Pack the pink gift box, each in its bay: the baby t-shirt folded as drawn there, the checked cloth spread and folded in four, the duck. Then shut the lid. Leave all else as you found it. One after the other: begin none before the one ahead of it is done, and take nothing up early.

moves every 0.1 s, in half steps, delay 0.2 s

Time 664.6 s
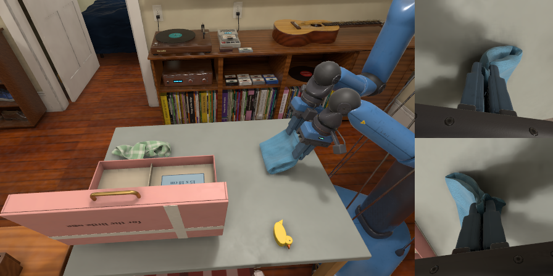C542 R569637414470595491595531507007e650612457 L570641389470595504405470493009e655612353

R485482498501500504500 L487484499
R485484500 L487484497501500504500
R487486499499500502500 L489488499
R494492500 L494492500
hold
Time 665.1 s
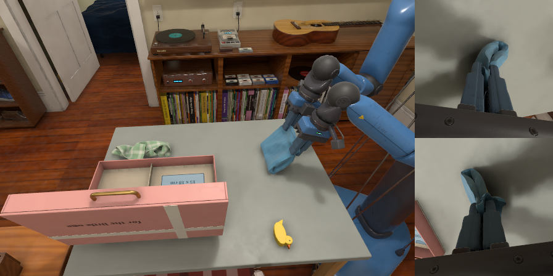C542 R565632414467594491594533508007e646612455 L566636389467594504406467493009e652612355

hold
R500500500
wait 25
R500496500 L500496500
R500486500e500488500 L500486500e500488500
R500472500e502470501 L500472500e500470500
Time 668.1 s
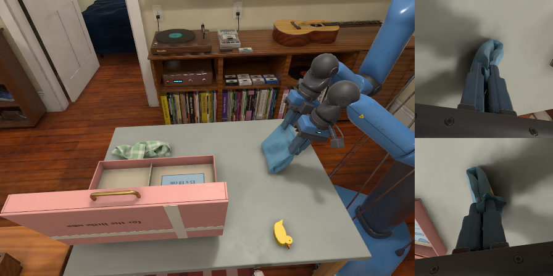C542 R564631414467594490594534507007e646612454 L565635389467594505406467492009e651611355

R500458500e500458500 L500458500e500458500
R502448499e498458499 L500448500e496456501
R502450499e498458499 L500450500e496458501
R500456500e500460500 L500456500e500460500
R500460500e500460500 L500460500e502460499
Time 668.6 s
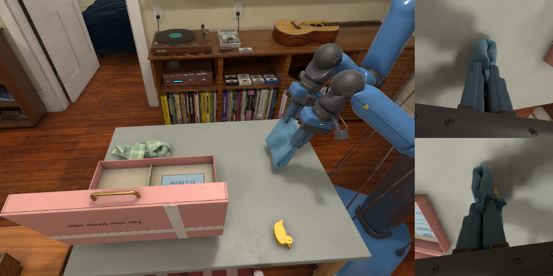C542 R564622414467594490594534507007e645604454 L565626389467594505406467492009e650604355

R500458500e500460500 L500458500e500460500
R500460500e500460500 L500460500e502460499
R500468500e505460503 L502470499e506460498
R500484500e507472504 L502486499e507472496
hold
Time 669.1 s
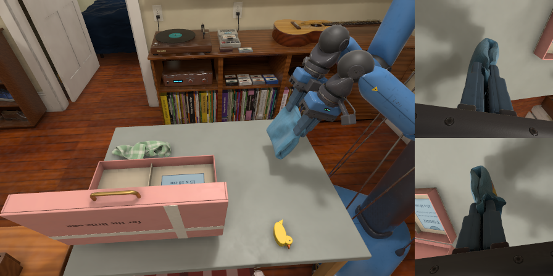C542 R564611414467594490594534507007e645593454 L565615389467594505406467492009e650592355

hold
hold
hold
hold
hold
